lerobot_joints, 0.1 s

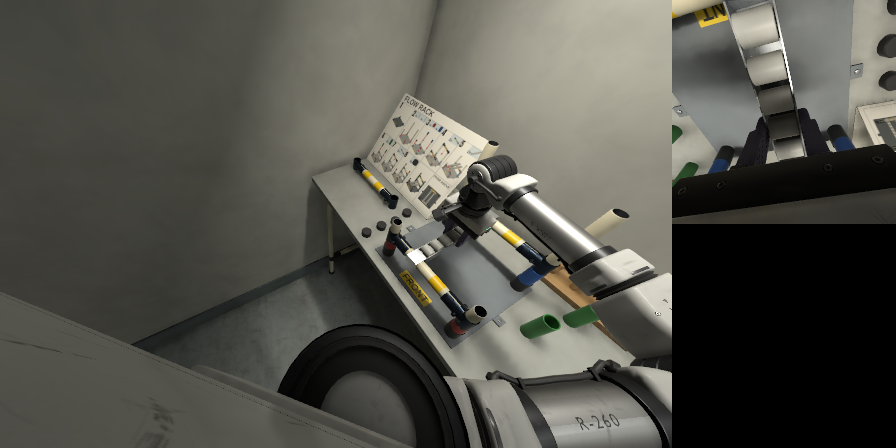R joints 76 94 -88 111 -92 89 -101, 693 -181 119, 7 -7 -99, 70 71 0, 35. Torso joints 684. Base. Camera 244 22 620, 61 19 -77, 29 -96 0
{"j1.pos": 76.2, "j2.pos": 93.5, "j3.pos": -88.4, "j4.pos": 110.8, "j5.pos": -91.9, "j6.pos": 89.1, "j7.pos": -100.6, "grip.pos": 32, "t1.pos": 683.5, "forward.pos": 0.0, "left.pos": 0.0, "turn_left.pos": 0.0}

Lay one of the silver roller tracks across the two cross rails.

{"j1.pos": 76.0, "j2.pos": 93.3, "j3.pos": -88.8, "j4.pos": 110.5, "j5.pos": -92.3, "j6.pos": 88.9, "j7.pos": -100.6, "grip.pos": 22, "t1.pos": 683.6, "forward.pos": -0.1, "left.pos": -0.1, "turn_left.pos": 0.0}
